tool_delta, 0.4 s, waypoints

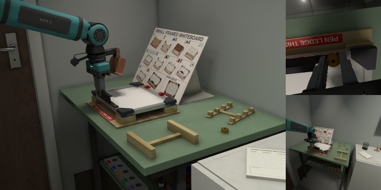R -181 393 1237, 2 100 1, -56 0 83, 23. Base. Camera 1258, -1 32 95, 100 5 0

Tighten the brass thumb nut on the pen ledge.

R500500499500500625477 B500500500
